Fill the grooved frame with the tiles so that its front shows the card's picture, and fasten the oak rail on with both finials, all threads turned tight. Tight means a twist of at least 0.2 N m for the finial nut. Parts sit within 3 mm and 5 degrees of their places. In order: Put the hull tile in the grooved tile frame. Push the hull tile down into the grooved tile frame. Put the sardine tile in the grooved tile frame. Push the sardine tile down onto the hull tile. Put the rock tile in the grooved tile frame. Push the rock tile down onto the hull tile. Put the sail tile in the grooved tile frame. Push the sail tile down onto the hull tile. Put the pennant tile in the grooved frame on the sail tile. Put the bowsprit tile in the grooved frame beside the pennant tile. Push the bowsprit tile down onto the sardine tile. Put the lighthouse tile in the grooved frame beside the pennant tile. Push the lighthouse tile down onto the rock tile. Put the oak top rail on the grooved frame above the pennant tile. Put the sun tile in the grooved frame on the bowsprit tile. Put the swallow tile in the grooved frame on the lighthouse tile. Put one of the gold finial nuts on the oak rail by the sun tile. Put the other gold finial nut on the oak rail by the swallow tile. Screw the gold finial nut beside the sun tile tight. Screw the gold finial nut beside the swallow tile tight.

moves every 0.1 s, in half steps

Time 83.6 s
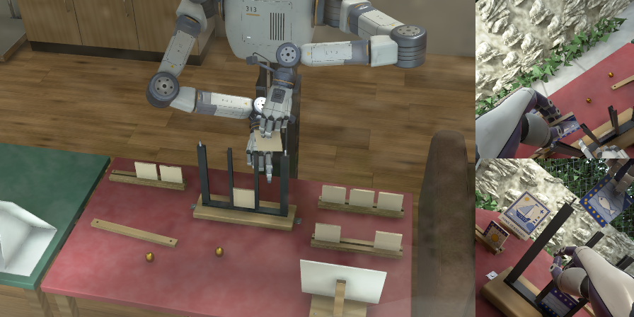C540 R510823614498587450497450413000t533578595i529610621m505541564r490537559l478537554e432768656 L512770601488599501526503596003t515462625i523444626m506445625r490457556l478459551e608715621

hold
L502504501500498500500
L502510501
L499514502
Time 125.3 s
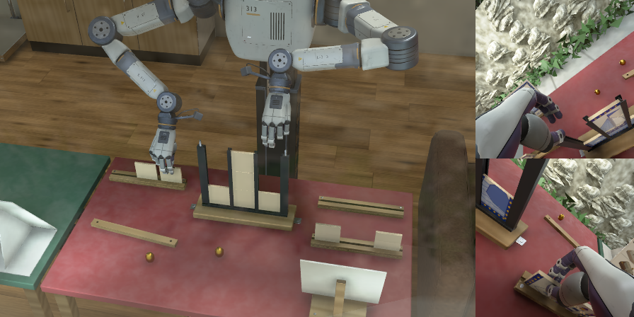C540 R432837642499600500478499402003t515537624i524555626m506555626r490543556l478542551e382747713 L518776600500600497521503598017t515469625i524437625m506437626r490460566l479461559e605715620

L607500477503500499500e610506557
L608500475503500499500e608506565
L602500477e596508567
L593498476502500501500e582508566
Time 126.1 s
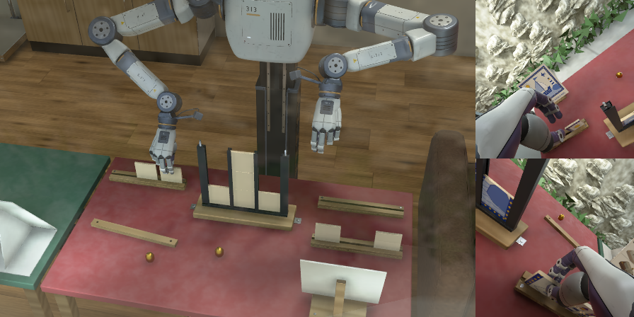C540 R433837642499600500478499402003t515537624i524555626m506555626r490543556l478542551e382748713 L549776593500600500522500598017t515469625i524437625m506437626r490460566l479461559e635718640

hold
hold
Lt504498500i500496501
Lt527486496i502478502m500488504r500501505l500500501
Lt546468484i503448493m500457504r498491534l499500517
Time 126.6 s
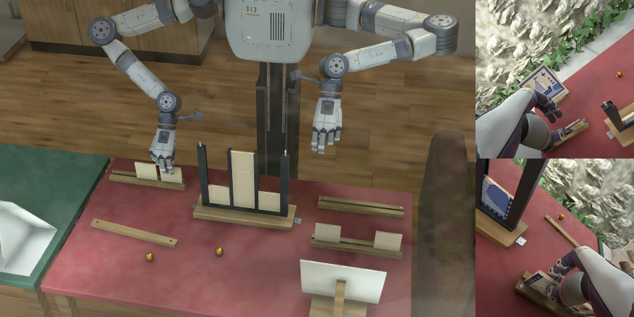C540 R432837642499600500478499402003t515537624i524555626m506555626r490543556l478542551e382748713 L549776593500600500522500598017t517468625i524435626m506437626r490460566l479461559e635718640

Lt546452468i502432477m499428490r493449554l492479540
Lt522445458i500446474m498431479r493405532l483435537
Lt496454461i499472481m498453474r494405498l482420511
Lt489474478i500490491r498441477l487442490
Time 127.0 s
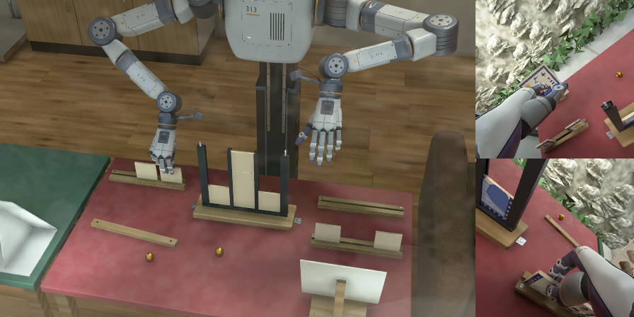C540 R432837642499600500478499402003t515537624i524555626m506555626r490543556l478542551e382748713 L549776593500600500522500598032t567407582i526363603m505357612r483376614l463405604e635718640

Lt493493495i500498498m499494494l497479488
Lt498504507i501507506m500524516r501505504
Lt493512515i502514512m500580516r503554522l503522512
Lt483517517i502526518m501606478r507598498l512564505
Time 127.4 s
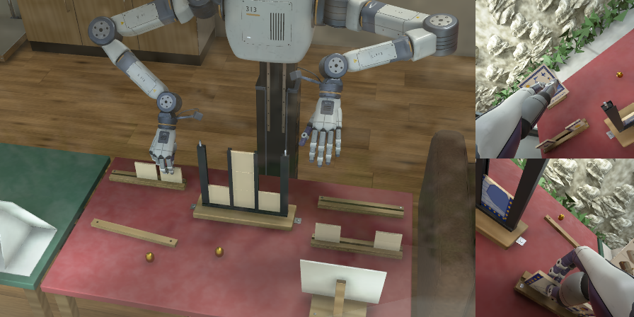C540 R432837642499600500478499402003t515537624i524555626m506555626r490543556l478542551e382748713 L549776593500600500522500598014t558403583i527367607m504380623r483371611l461388595e635718640

Lt475519512i502521513m501580442r507592456l517577474
Lt481511506m501533444r508553442l513554452
Lt491507502i500507503r503512462l508519461
Lt498503501m500499493r499500485l503501484
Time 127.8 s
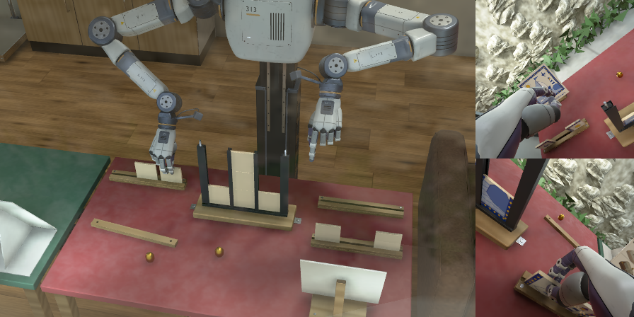C540 R432837642499600500478499402003t515537624i524555626m506555626r490543556l478542551e382748713 L549776593500600500522500598000t534420595i529388620m505460567r491463566l478464560e635718640

L500500500t499502500m500500497l501499495
R500492500 L502508505r499499496l500499496
R500478500 L503522515495500502500l500500498
R500456500 L507546529490500501500r500500499l500500499
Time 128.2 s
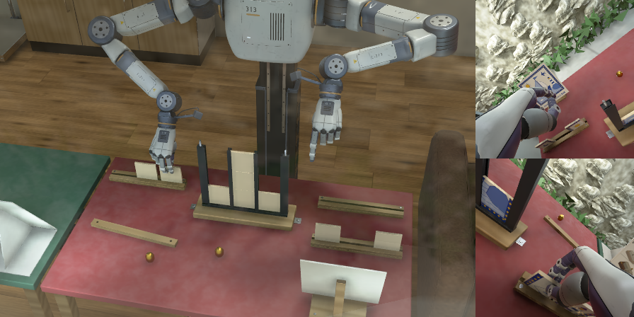C540 R432836642499600500478500402003t515537624i524555626m506555626r490543556l478542551e382747713 L549777594500600499522501598000t533421595i529390621m505460564r490462559l478463555e636719640

R500434500 L511570543485500503500
R505412498 L512588552482500504500
R511394497 L514596558479500504500e514552517
R528390490t500509497i499495498 L509600562478500506500e506554510
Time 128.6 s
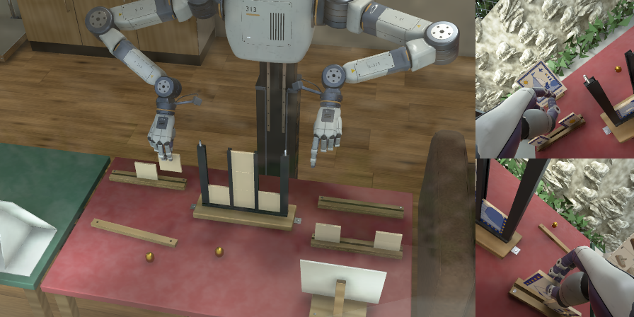C540 R433822642499600499478499402003t515537624i524555626m506555626r490543556l478542551e380741717 L551791601498599489521511597000t533422595i529391621m505460564r490462559l478463555e639727643

R551398483501500503500e500480459 L504602562476500505500
R574414475e512502420 L485596560474500506500
R588424469503500504500 L458586555474502506500
R595432466503500504500 L430568548474502506500
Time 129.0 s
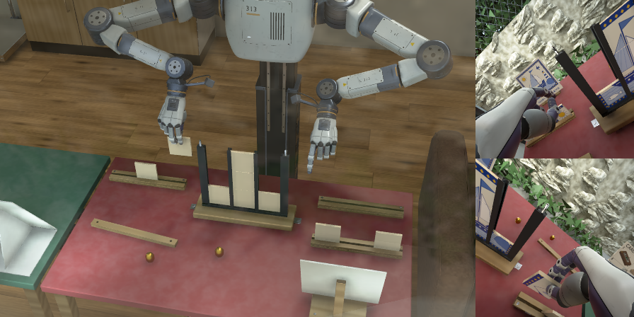C540 R446801638498600500478499403003t514537624i524554626m506555626r490543556l478542551e381739705 L549812614494596471521530593000t533422595i529391621m505460564r490462559l478463555e634742640

R599432466503500504500 L407550540474500506500
R596434467503500504500 L397534532476500505500e381602455
R595434468503500504500e568492369 L398526523479500504500e381586466
R598434468500500504500e580482373 L412520506482500504500e401562477
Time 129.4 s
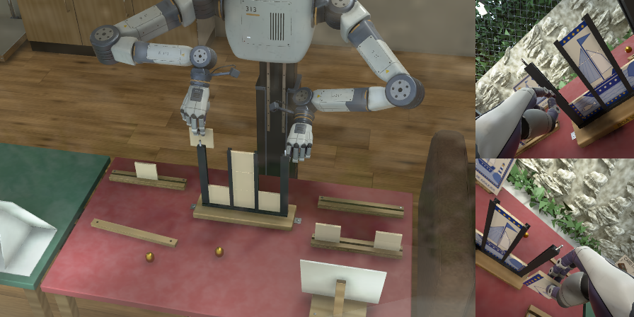C540 R465788631495600501478500403003t514537624i524554626m506555626r490543556l478542551e392741679 L530820621490589456520545587000t533422595i529391621m505460564r490462559l478463555e612762632

R598436463500500504500e588478382 L437518481489500503500e436534487
R601440458e595472390 L463514463495500502500e467508489
R600444452503500504500e596442402 L484510459e489494491
R598450447e595416415 L492506468
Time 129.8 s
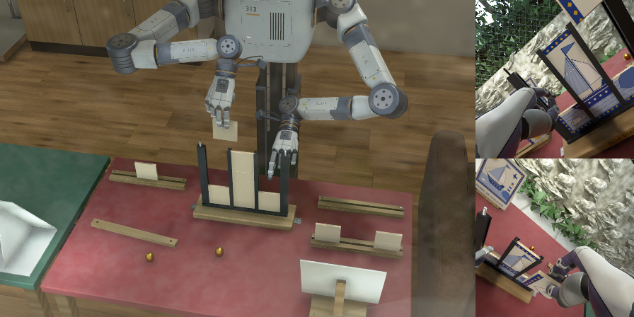C540 R484776623493600502478500403003t514537624i524554626m506555626r490543556l478542551e410734657 L521823615489587451519550585000t533422595i529391621m505460564r490462559l478463555e603766629

R595454441502498505500e596406430
R593462435e602422444
R594462429500500504500e602446452
R588476432e597474462
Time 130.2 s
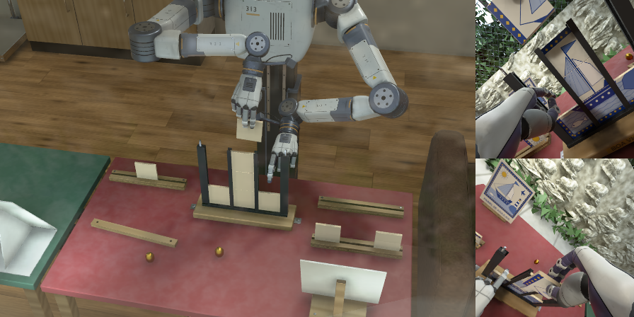C540 R503768610489599503478500402003t514537624i524554626m506555626r490543556l478542551e430719645 L520823613489587451519550585000t533422595i529391621m505460564r490462559l478463555e603765629

R579484436499500502500
R559502451499500502500 L498500499
R533520473
R512526491
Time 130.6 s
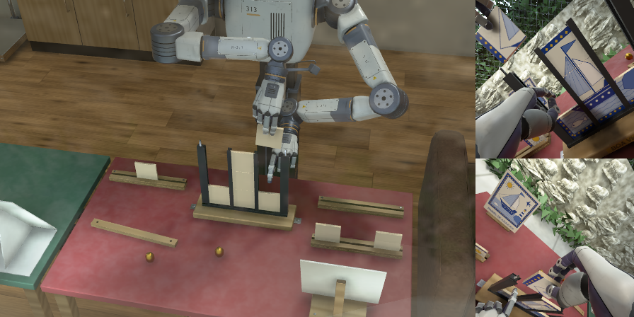C540 R515768601487599503478500403003t514537624i524554626m506555626r490543556l478542551e444718640 L520823613489587452519550585000t533422595i529391621m505460564r490462559l478463555e603765629

R499518497
hold
hold
hold
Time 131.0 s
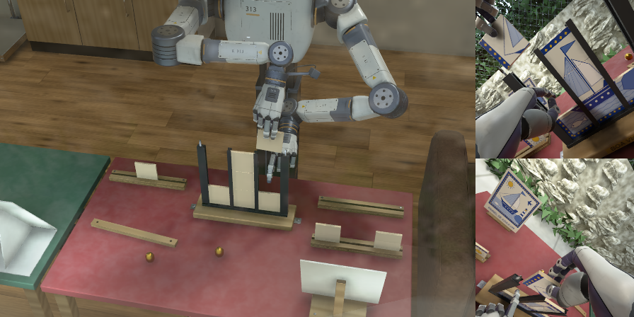C540 R515770600488599503478500403003t514537624i524554626m506555626r490543556l478542551e444720640 L520823613489587451519550585000t533422595i529391621m505460564r490462559l478463555e603765629

R502504501496500503500
R503510502494502506500
R503514502 L500500500
R502516501498502503500
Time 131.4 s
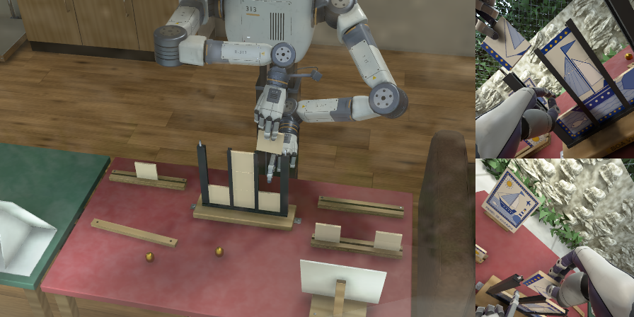C540 R515771600485599500477497403003t514537624i524554626m506555626r490543556l478542551e446720639 L520823613489587451519550585000t533422595i529391621m505460564r490462559l478463555e603765629

R501512498
R504510497
R505506498
R504506500
